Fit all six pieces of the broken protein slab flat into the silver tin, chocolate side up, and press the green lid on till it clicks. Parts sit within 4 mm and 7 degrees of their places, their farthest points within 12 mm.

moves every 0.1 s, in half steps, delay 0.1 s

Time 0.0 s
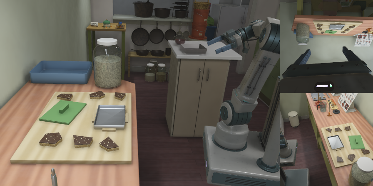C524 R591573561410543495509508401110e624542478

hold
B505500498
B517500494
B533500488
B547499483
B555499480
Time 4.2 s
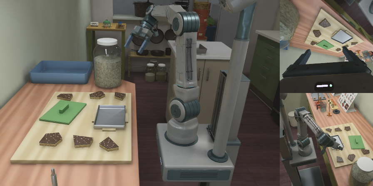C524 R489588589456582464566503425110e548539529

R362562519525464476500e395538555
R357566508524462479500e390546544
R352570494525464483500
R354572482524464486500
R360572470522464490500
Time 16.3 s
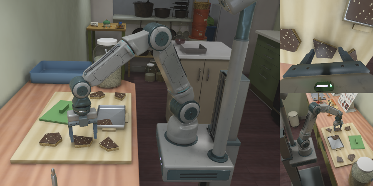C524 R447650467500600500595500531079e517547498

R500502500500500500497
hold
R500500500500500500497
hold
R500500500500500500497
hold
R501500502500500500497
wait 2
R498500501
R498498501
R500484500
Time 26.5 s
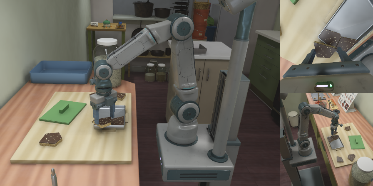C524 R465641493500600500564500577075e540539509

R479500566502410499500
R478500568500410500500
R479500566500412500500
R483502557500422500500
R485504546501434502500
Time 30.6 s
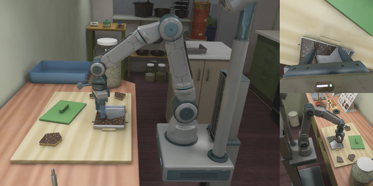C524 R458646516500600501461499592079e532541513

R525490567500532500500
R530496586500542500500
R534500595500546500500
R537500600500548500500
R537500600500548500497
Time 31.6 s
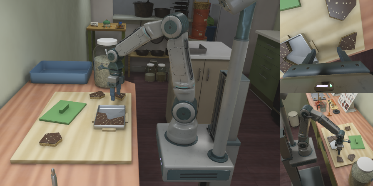C524 R473644560499600500533500594073e537540521

R527514571500534500500
R519514550500524500500
R511510531500514500500
R504506514500508500500
R501502504
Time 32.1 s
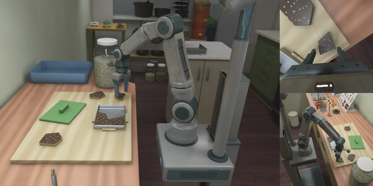C524 R479647576500600500557500582073e533541525

hold
hold
R500508500502498499497
R500514500
R500514500503498501497
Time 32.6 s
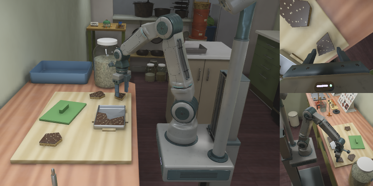C524 R479649577500600500558500582070e532542526

R500510500501500502500
R502506499500500500497
hold
R500502500500500500497
hold
R500502500500500500497
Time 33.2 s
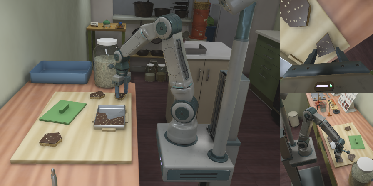C524 R479650577500600501558499582064e531542526

hold
R500502500500500500497
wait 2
R500486500
R501470497500500500497
R501458487500498500500
R501458473500494500500
R501468451500490500500
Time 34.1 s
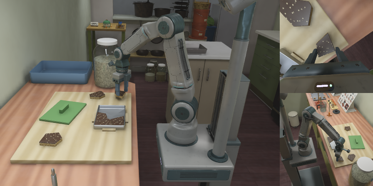C524 R479645576500600501557499582063e534541524

R502480431500486500500
R504490411500482500500
R504496401500480500500
R504500397500478500500
R503500400500480500500
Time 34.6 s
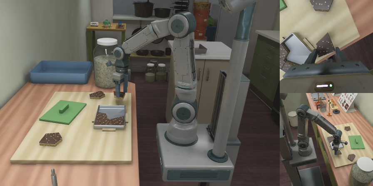C524 R480641557500600501546499589062e546538518

R504502411500482500500
R505504427497486499500
R502508448497490499500
R500510467500494500500
R501510483500496500500
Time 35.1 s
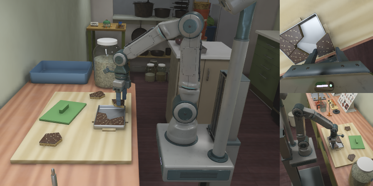C524 R481642537500600501533499595062e554538515

R501508494
hold
hold
hold
R500500500
R500502500
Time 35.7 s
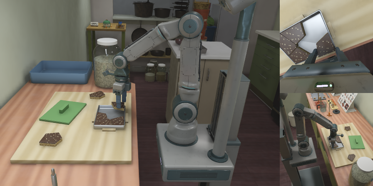C524 R481643534500600501531499595062e553538515

R500504500
R500506500
R500508500
R500510500
R501512502
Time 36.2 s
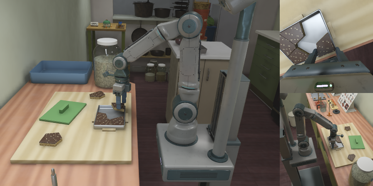C524 R481645534500600501531499595062e553538515

R501512502
R501510502
R501508502
R502506503
hold
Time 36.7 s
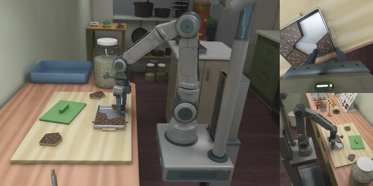C524 R482648535500600501531499595062e551538515

hold
R500500500
hold
hold
R500500500500500500507
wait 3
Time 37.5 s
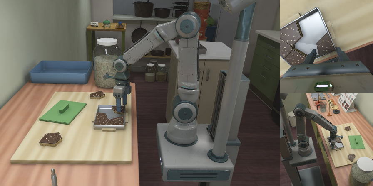C524 R482648535500600501531499595069e551538515

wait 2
R500494500
R498488501500502500527
R492482510500506500500
R481482522500510500500
R464488540500518500500
R450492555500526500500
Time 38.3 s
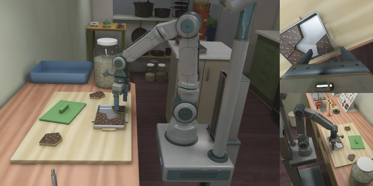C524 R480645537500600501534499594096e550538515

R437498568500534500500
R431500577500538500500
R427500582500540500500
R427500582498540501500
R426504580501540502500
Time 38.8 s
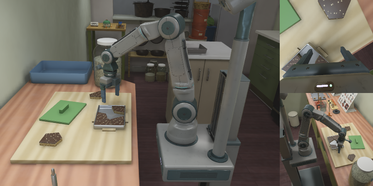C524 R464644554500600500561499580096e532541520

R429508578501540502500
R437512568501534502500
R449516557500528500500
R464514540500520500500
R476512525500512500500
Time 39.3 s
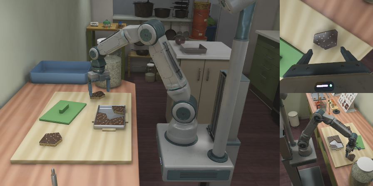C524 R447646573500600500583500556096e512550528

R489506512501506502500
R498502504
hold
hold
R500506500500500500497
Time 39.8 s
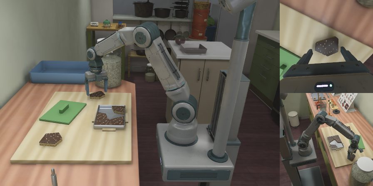C524 R444648576500600500586500551096e509552530

R500514500
R500516500498500501497
R502512499
R503506501500500500497
hold
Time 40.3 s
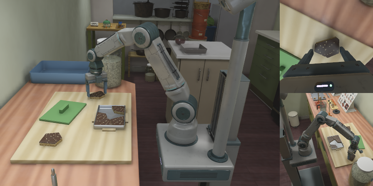C524 R444650576499600500586501551091e508553530

R500500500500500500497
hold
R500498500500500500497
hold
R500500500500500500497
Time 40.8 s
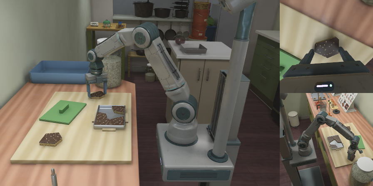C524 R444650576500600500586501551085e508553530

R500500500
R500500500500500500497
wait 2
R500484500
R502468499500498500497
R504458492501490502500
R509458485501478502500
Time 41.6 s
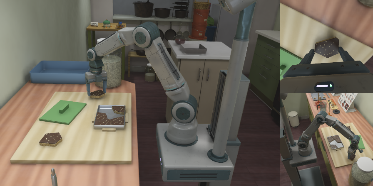C524 R444648576500600500586500551084e509552530

R515468471500458500500
R522480461499440498500
R529492450500424500500
R532496443500416500500
R534498439500412500500
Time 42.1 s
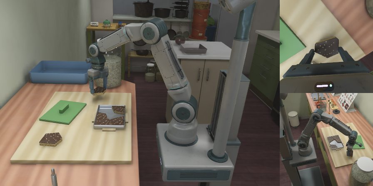C524 R449641568499600500557501582084e518547527

R532500440500410500500
R532500440500410500500
R532498440500410500500
R532498440500410500500
R532500440500410500500
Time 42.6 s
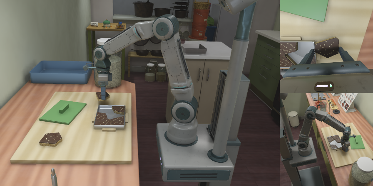C524 R457641553499600500481500598084e530542522

R534500442502410499500
R532500440502410499500
R534498439499410498500
R532498440499410498500
R532498440500410500500
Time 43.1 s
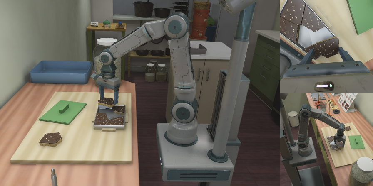C524 R466641537500600500416500554084e540539517

R532500440500412500500
R529502450500422500500
R523506458499436498500
R516510470499456498500
R511512481500472500500
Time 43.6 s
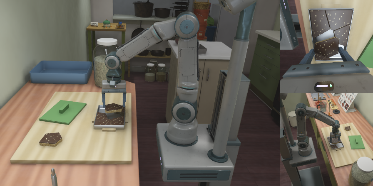C524 R474641524500600501401500484084e549538514

R506510491500486500500
R501506497
hold
R498502501
hold
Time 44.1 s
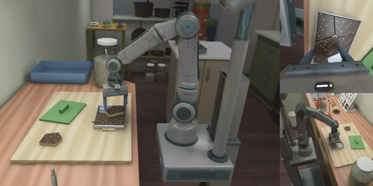C524 R475643521500600501404500471084e549538513

hold
hold
R500500500
R500504500501500502500
R500506500
R500508500
